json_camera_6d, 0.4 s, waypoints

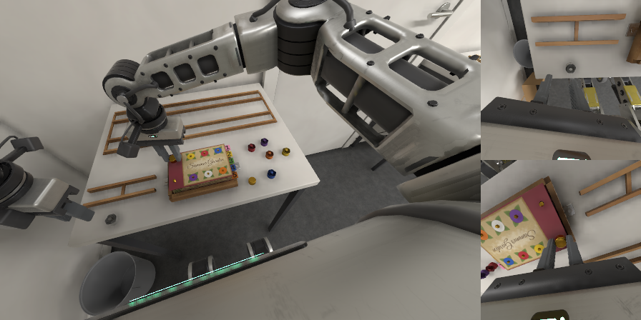R -190 -9 445, 0 57 82, -100 5 -4, 22. L -345 116 336, 0 58 82, 100 0 1, 34. Base. Head -17 55. Camera 1205, 0 -57 -82
{"right": {"position": [-0.190, -0.009, 0.445], "rotation": [0.064, 0.817, -0.573, -0.998, 0.050, -0.039], "gripper": 0.022}, "left": {"position": [-0.345, 0.116, 0.336], "rotation": [-0.006, -0.817, 0.576, 1.000, -0.004, 0.005], "gripper": 0.034}, "base": [0.000, 0.000, 0.000], "head": [-0.297, 0.960]}

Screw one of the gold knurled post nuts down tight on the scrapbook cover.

{"right": {"position": [-0.189, -0.010, 0.446], "rotation": [-0.463, 0.726, -0.509, -0.886, -0.381, 0.263], "gripper": 0.000}, "left": {"position": [-0.345, 0.115, 0.336], "rotation": [-0.006, -0.817, 0.576, 1.000, -0.004, 0.005], "gripper": 0.034}, "base": [0.000, 0.000, 0.000], "head": [-0.297, 0.959]}
